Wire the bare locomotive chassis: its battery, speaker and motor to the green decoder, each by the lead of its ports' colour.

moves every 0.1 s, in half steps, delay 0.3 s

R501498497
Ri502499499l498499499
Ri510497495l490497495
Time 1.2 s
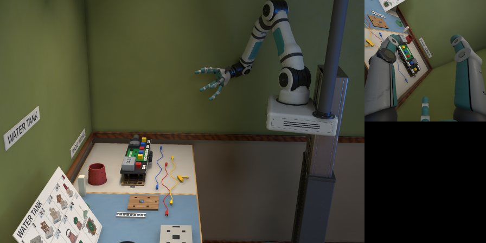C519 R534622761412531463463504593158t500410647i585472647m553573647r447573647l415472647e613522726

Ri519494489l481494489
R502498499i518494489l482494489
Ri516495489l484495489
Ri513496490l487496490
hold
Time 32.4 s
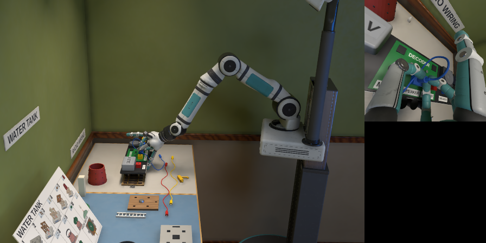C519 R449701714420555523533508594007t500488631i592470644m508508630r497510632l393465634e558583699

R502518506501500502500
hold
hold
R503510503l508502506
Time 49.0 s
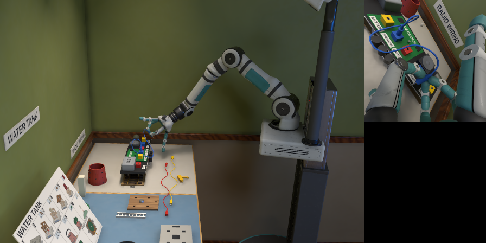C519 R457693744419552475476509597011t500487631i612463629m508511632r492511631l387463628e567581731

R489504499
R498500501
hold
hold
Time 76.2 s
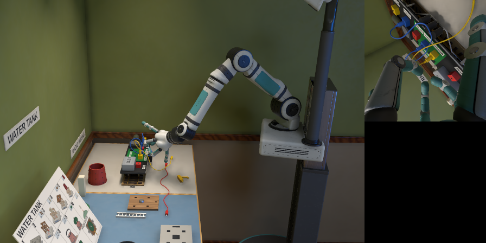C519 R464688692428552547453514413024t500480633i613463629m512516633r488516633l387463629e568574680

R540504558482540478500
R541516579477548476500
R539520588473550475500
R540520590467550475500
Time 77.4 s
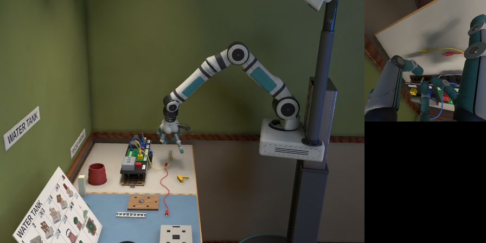C519 R489696732498596529404506473024t500480633i613463629m512516633r488516633l387463629e568570704

R516560530482518504500
R508548510492508502500
R503530503
R502512499
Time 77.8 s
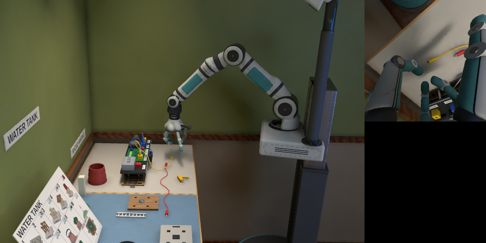C519 R495706744501600502400501497024t500480633i613463629m512516633r488516633l387463629e567575719

hold
hold
R498506494500502500500
R493516485500506500500
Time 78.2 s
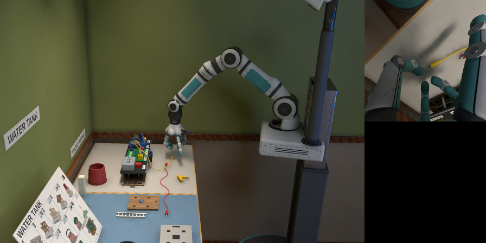C519 R495712745500600500400500500024t500480633i613463629m512516633r488516633l387463629e565578722

R486532471500510500500
R480542464502512499500
R487546473502510499500
R493542485501506502500
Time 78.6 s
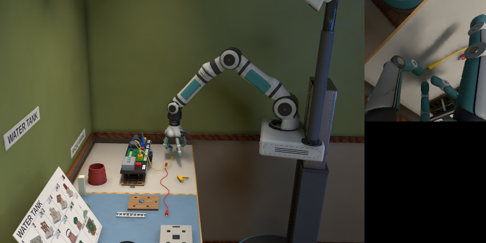C519 R494715743500600500400500503024t500480633i613463629m512516633r488516633l387463629e564580721

R501534496
R503524501
R503512501
hold
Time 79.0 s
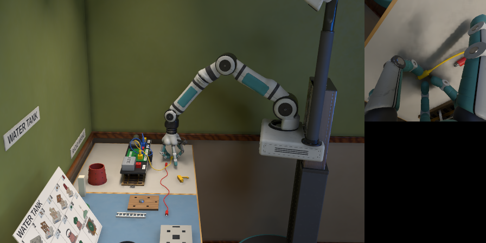C519 R491724738500600501400500509024t500480633i613463629m512516633r488516633l387463629e558586719

Rr501500500
hold
Rt500502500m499499500r502499500
Rt500505500m497496500r503496500
R503504501r503496500
Rt500505500m497496500r503496500
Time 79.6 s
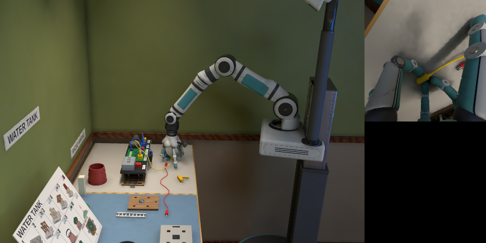C519 R491727738500600500400500509023t500480633i613463629m511516633r488516633l387463629e557588719

Rt500504500m497496500r503496500
Rt500499500m501500500r500500501
Rt500502498i498501502m499498498r501498498l502501502
Rt500505496i494502505m497496496r503496496l505502505
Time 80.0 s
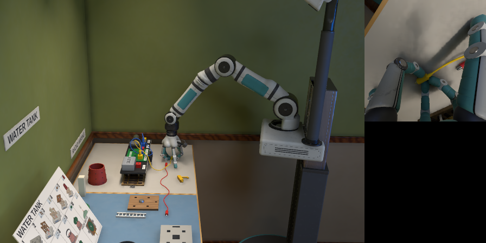C519 R491727738500600501400500509013t500486632i613463629m508512632r492512632l387463629e557588719

R504500501t500508494m496495495r504495495l506502505
R504490501t500507495i494502505m496495496l506502505
R503474501i494502505l506502505
R503454501t500506496i494502505r503495496l506502505
R502442499i494502504l506502505
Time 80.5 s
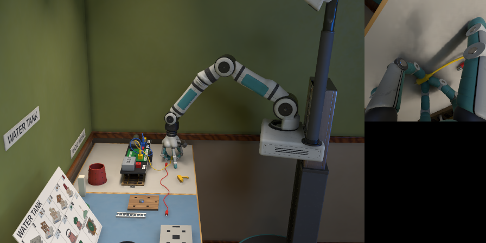C519 R491727738500600500400500509011t500487631i610464632m508511631r492511631l390464632e557588719

R502450499i494502504l506502504
R501466502i494502504
R503482501i493502504
Ri493502504l504501502
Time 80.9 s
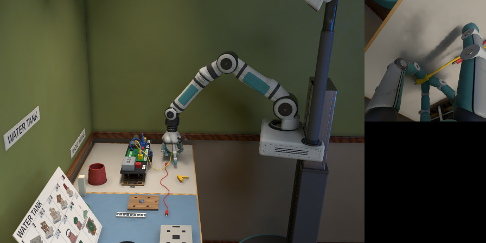C519 R491719738500600500400500509010t500487631i603467637m507511631r492511631l397467638e560583719

Ri493502504l505502503
hold
Ri505498497m497494496l497499498
Rl496499497
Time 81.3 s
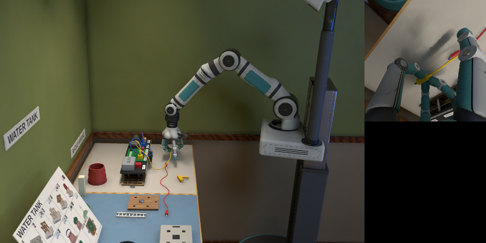C519 R491714738500600500400500509010t500487631i597469641m507511631r492511631l401468640e562581718

Ri507498496
Ri506498496l496498497
Ri506498496l495498496
Rl494498496
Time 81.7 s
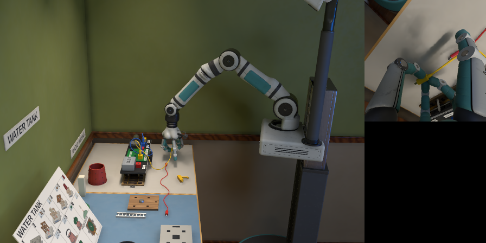C519 R491714738500600500400500509010t500487631i596469642m507511631r492511631l403469641e562581718

Ri505498496l495498496
Ri504499497l495498496
hold
hold
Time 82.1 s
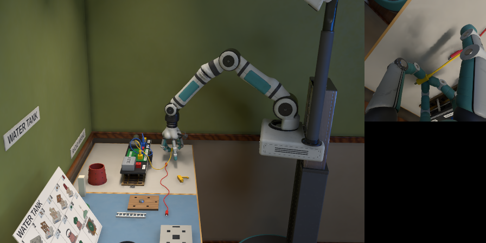C519 R491714738500600500400500509010t500487631i602467637m507511631r492511631l398467637e562581718

R503492501496504501500i506498494l494498495
R501484502490510503500
R501472504484520508500l496499496
R502462506478528511500
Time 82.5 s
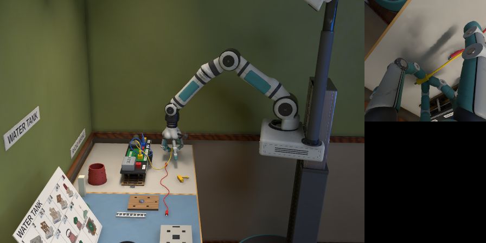C519 R491714738500600500400500509010t500487631i606466635m507511631r492511631l393465634e562581718

R499452509471536516500
R492450515464544520500
R486454521461548521500
R478458528461548523500
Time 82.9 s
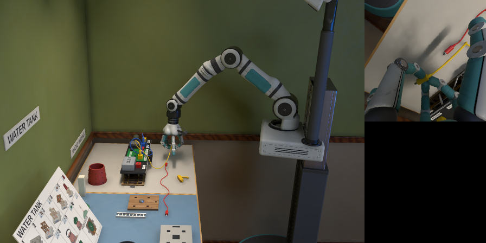C519 R491709738494599490403497522010t500487631i610464630m507511631r492511631l389464630e565577721

R471466535462548525500
R463472540464550526500
R458478545464550526500
R452480547467550528500
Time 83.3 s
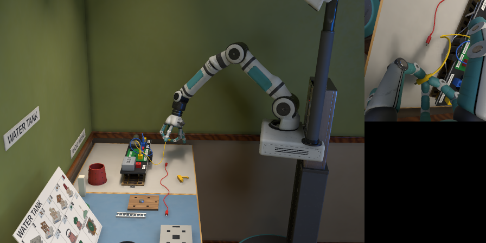C519 R487700741473591470417493555010t500487631i610464630m507511631r492511631l389464630e572573728

R449480548468552530500
R447482549470552529500
R442488547473548526500
R435496538478542524500
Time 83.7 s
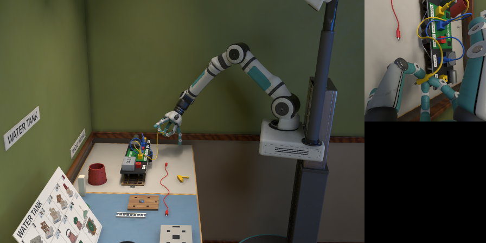C519 R477694751444575464443498582010t500487631i610464630m507511631r492511631l389464630e573576735

R435508526487528517500
R439516514492516509500
R446522503
R453524497501504502500
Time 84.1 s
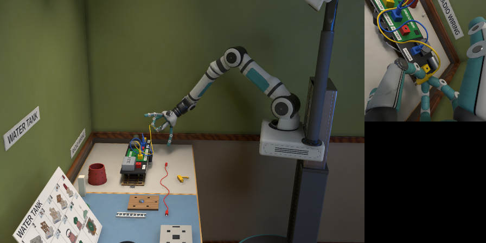C519 R463691761421556474474508596010t500487631i610464630m507511631r492511631l390464630e571581739

R463518497501502502500
R476512497
R489504499
hold
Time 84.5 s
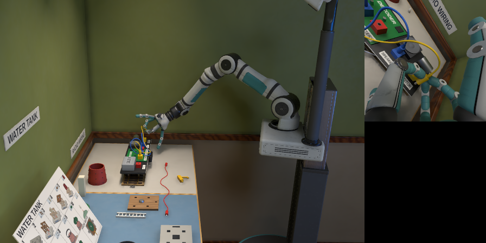C519 R451696763417552479481510598010t500487631i610464630m507511631r492511631l390464630e564590739

hold
hold
R497502497
R492506494
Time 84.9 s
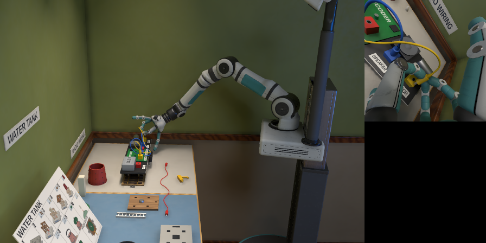C519 R448698763417552479481510598010t500487631i610464630m507511631r492511631l390464630e562594739

R489508493501500502500
R492506494
R496506495
R499504498
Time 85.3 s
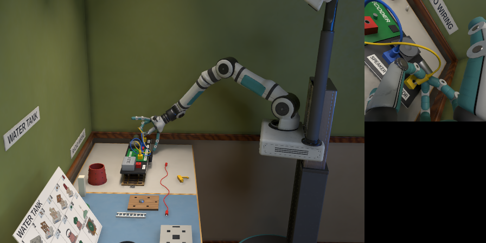C519 R446699762417552479482510598010t500487631i610464630m507511631r492511631l390464630e562595739

R502504499
R502504499
R503504501
R503504501
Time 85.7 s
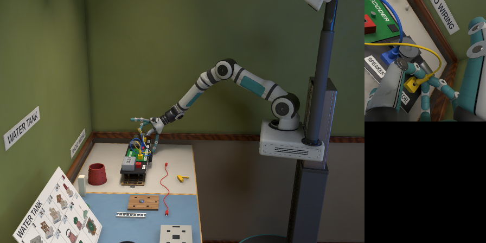C519 R445701761417551479481510598010t500487631i610464630m507511631r492511631l390464630e561596739

R504502501
R506502500
R509500501
R511500501
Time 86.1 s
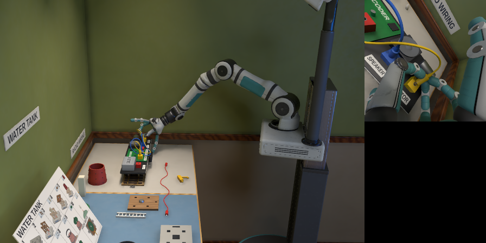C519 R445701761417551479481510598010t500487631i610464630m507511631r493511630l390464630e560597739

R515500501
R517500501
R518500503497500499500
R516498503
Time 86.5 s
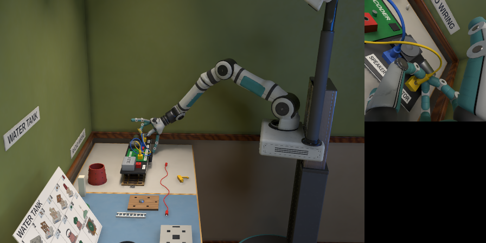C519 R446701761416551479481510598010t500487631i610464630m508511631r493511630l390464630e561597739

R515500501
R513500500
hold
hold
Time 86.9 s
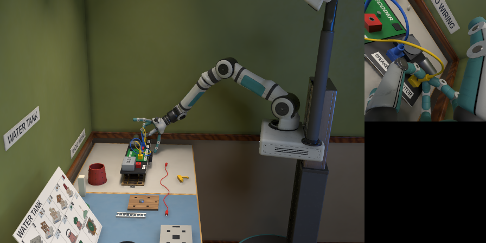C519 R449701762417551479481511598010t500487631i610464630m508511631r494512631l390464630e562595740

R502502499
R500502500
R499502498
hold
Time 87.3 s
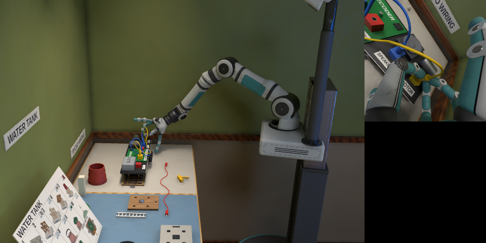C519 R449701762417551479481511598010t500487631i610464630m508510631r495512631l390464630e562595740

hold
hold
R502502499t500506496i502500500m496495496r501494497l499500500
R502504499t500513489i500500501m492489490r505488490l501500501
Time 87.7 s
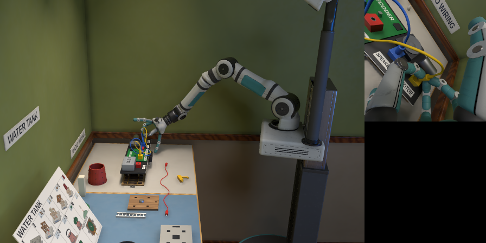C519 R449701762417551479482511598010t500487631i610464630m508510631r495512631l390464630e562595740

R504508499t500519483i496501504m488484484r509483485l503501503
R504510499i494502505l505502505
R502510499t500519483i494502505m489486485l506502505
R503510501i494502505r507483485l506502505
Ri494502505l506502505
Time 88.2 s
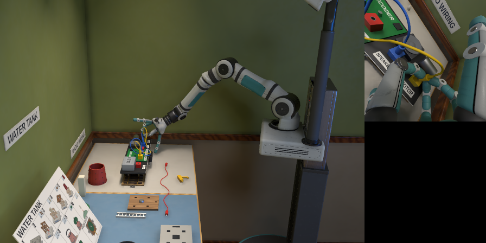C519 R449701762417551478481511598009t500487631i611464631m507509631r495512630l390464631e562595740

Ri494502504l506502504
Ri494502504r506483485l506502504
Ri494502504l506502504
Ri493502504l507502504
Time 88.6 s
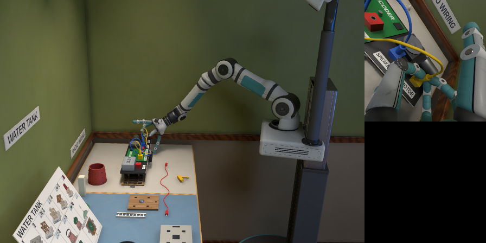C519 R449702761417551478481511598009t500487630i604466637m508509630r497512630l396466636e561596740

Ri493502504l507502504
Ri494502503l507502504
R503510503i495502502l506502503
R503512503497500499500
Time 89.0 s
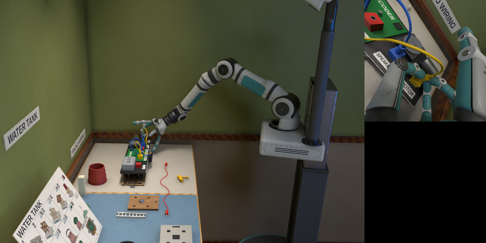C519 R449702761417551478481511598009t500487630i597469641m508509630r497512630l403468641e561596740

R505514503
R505514503497500499500
R503516503497500499500
R503516503497500499500i500500501m487487486r505482485
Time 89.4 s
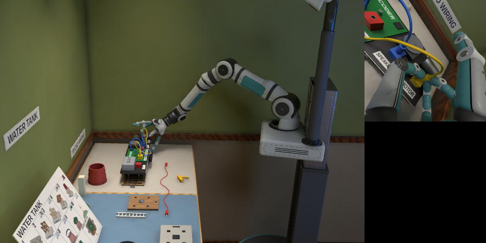C519 R449703761417551478481512598008t500487630i590471644m508509630r497511630l410471645e561597740

R505516503
Rm488487485r506484485
hold
hold
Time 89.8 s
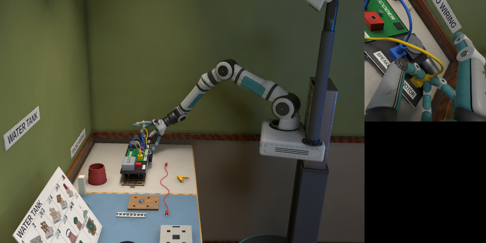C519 R449703761417550477481513597008t500487630i590471645m509508630r497511630l411471645e561598741

R503508503
R503502501
R503500501
R503498501
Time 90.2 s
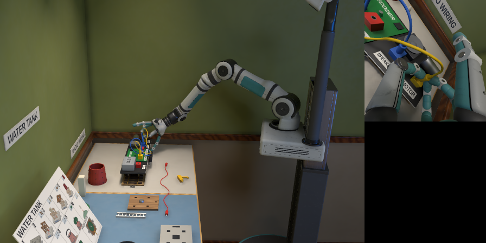C519 R449703761417550477481514597008t500487630i590471645m509508630r498511630l411471645e561598741

hold
R503498501
hold
hold
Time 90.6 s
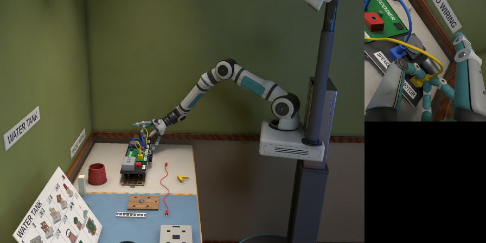C519 R449703761417551477481514597008t500487630i589471645m509508630r497511630l411471645e561597740

Rt500510492m493493493r504491493
Rt500500499m500499500r500499500
Rt500499500m501500500r500501500
Rr499501500
Rt500500499m500501499
Rt500499499r499501499
R500498500t500497500m502503500r498503500
Rt500496500m502503500
Rm501502500
